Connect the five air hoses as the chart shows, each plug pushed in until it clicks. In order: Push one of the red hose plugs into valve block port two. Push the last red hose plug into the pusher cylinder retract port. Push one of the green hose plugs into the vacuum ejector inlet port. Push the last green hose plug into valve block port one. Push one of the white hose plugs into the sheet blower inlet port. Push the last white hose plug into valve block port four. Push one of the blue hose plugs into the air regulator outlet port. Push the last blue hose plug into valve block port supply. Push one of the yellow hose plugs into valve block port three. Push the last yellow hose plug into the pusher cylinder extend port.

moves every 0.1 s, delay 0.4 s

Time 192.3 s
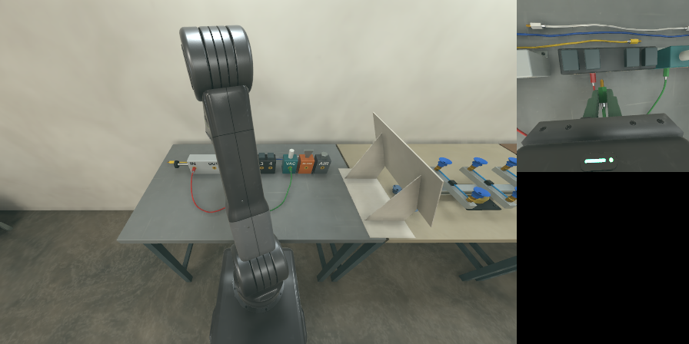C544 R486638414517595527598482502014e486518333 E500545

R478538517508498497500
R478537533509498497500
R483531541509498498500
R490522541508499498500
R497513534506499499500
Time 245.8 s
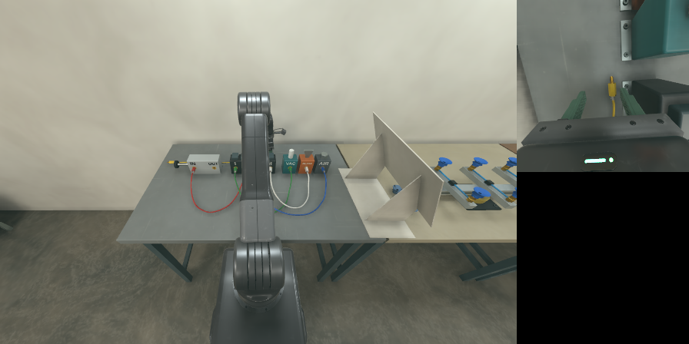C545 R523670458517598498501498400064e499560383 E500545

R500499499500500500460
R500499499500500500460
R500499499500500500460
R500499500500500500460
R500499499500500500467
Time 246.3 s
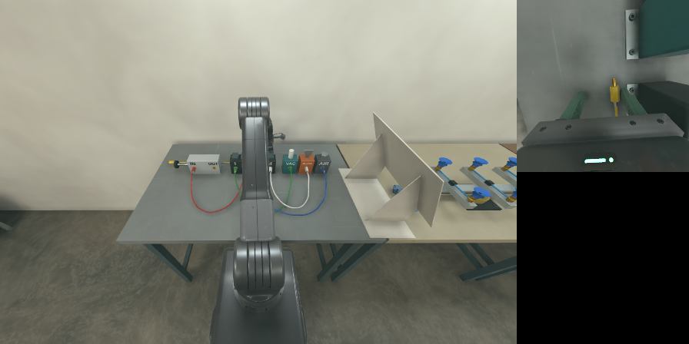C545 R523676458517598498501497400068e499564386 E500545

R500499499
hold
hold
hold
hold
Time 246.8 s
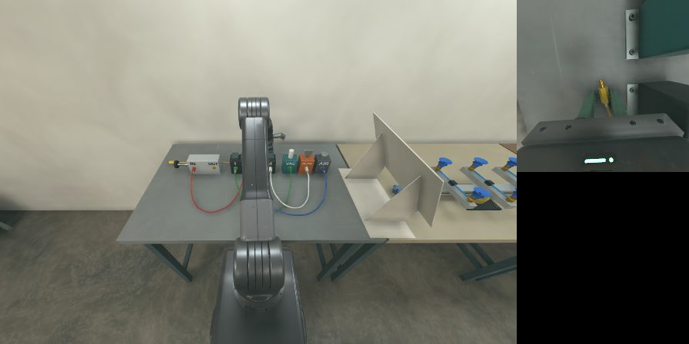C545 R523676458517598497501497400017e499565386 E500545

R498479496501497500500
R495458492501494500500
R489444485500489500500
R486443479499485500500
R483442476500484500500
R482444473500484500500
R481449466500484500500
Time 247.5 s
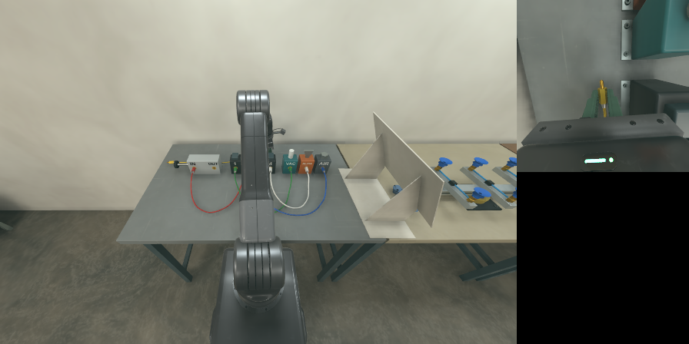C545 R521665456517598500507498400016e499558382 E500545

R481457458500483500500
R482468449499483500500
R483480443499484500500
R485493439499484501500
R486501438500483501500
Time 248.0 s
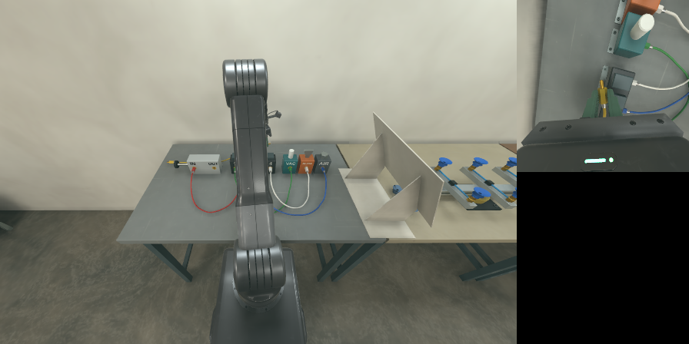C544 R512636442517598505536499407016e495534361 E500545

R488506437500483500500
R488507437500484500500
R488507437499484501500
R488507437499484501500
R488509437499484500500
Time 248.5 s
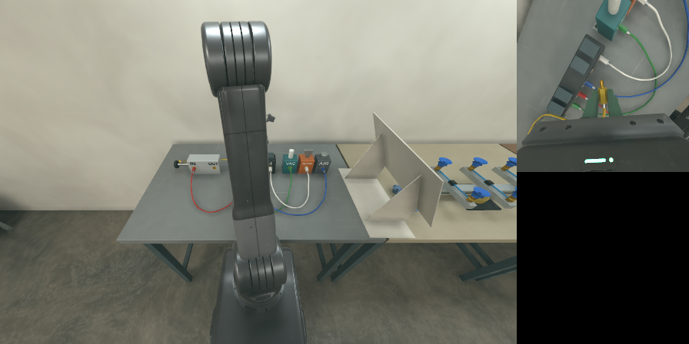C544 R503630412514598511563499422016e494517335 E500545

R490513443500483500500
R498525470500483501500
R506536502499484501500
R512538532499484500500
R515533548500484500500
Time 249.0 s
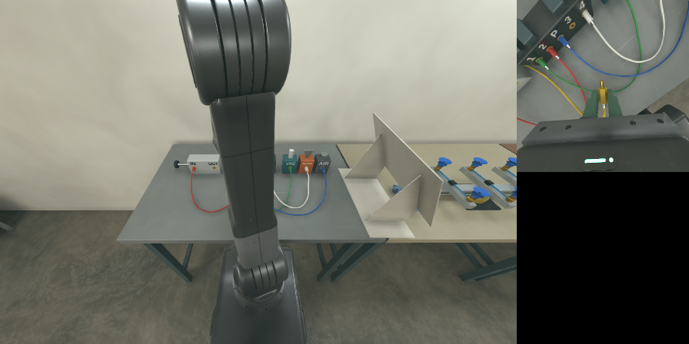C544 R497635379511598514583499445016e496509311 E500545

R517529555500484500500
R516527556500484500500
R514526555501484500500
R512523553501485500500
R508518545501488500500
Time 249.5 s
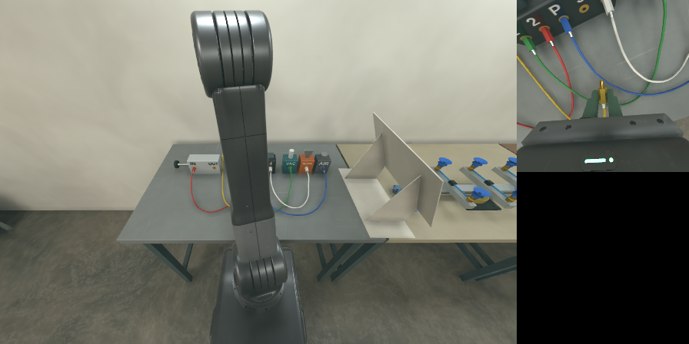C544 R501652388505599516596499472016e493514327 E500545

R503511534501492500500
R500505518501496500500
hold
hold
hold
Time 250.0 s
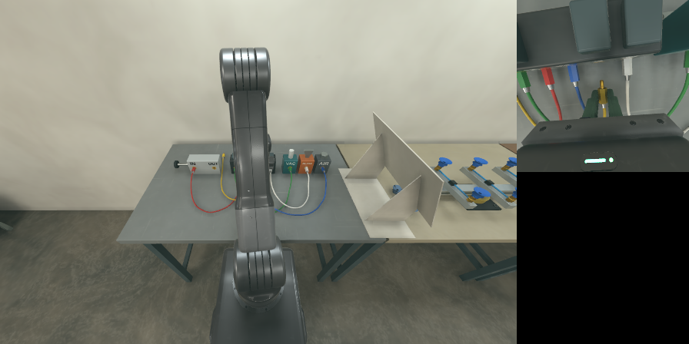C544 R507665415500599517600500499016e496530356 E500545

R501499504
R501499509
R500499510
R500499510
R500499510
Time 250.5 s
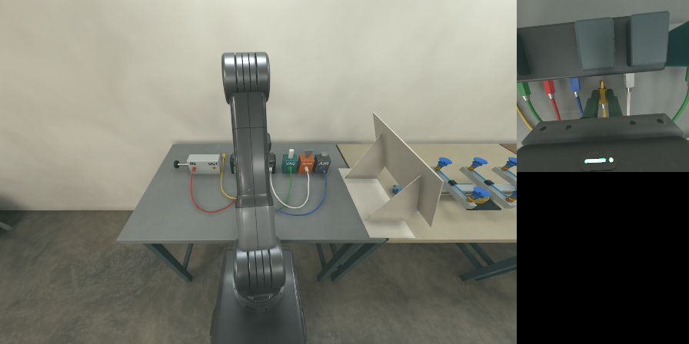C544 R507665417500599517600500500016e496530357 E500545

R500499512
R500499512
R500499512
R500499509
hold
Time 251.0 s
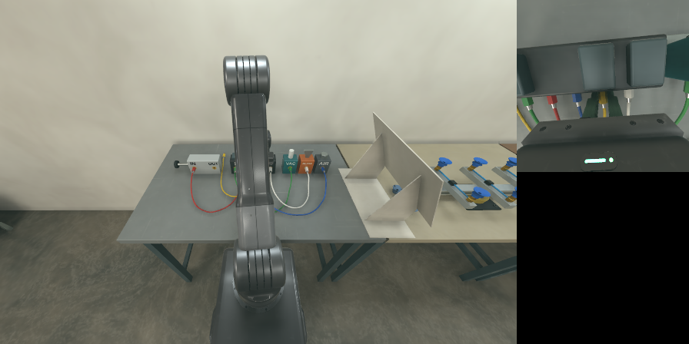C544 R508665423500599516600500500016e496532359 E500545

R500499503
R500499498
R500499497
hold
hold
